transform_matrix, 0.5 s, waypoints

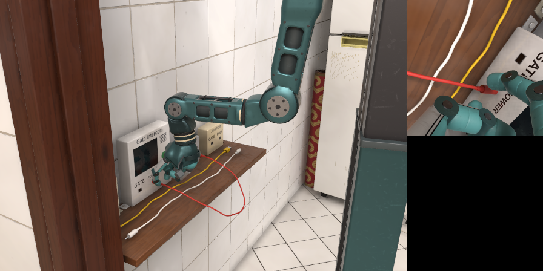R 429 -16 58, 48 -11 -87, 85 -19 50, 35, tips 0 29 107, 21 12 152, -21 12 152. Base. Camera 11 959 611, 28 -89 -36, -96 -29 -1
matrix: 0.221 0.847 0.484 0.429 0.975 -0.191 -0.111 -0.016 -0.002 0.496 -0.868 0.058; gripper: 0.035; thumb: 0.000 0.029 0.107; index: 0.021 0.012 0.152; middle: -0.021 0.012 0.152
base: 0.000 0.000 0.000

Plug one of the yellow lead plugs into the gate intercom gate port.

matrix: -0.214 0.866 0.452 0.420 0.977 0.192 0.093 0.110 -0.006 0.461 -0.887 0.072; gripper: 0.034; thumb: 0.000 0.029 0.106; index: 0.020 0.012 0.152; middle: -0.020 0.012 0.151
